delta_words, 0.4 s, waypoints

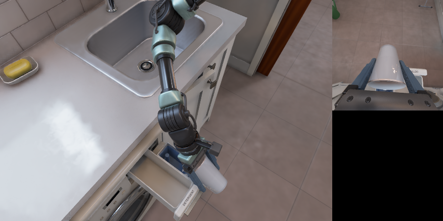R 120 642 176, 44 83 -34, -61 0 -79, 68. Camera 776, -1 84 54, 100 1 0

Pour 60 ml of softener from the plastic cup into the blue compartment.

R up 1 near 1 tipnear 1 tipright 2 close 5
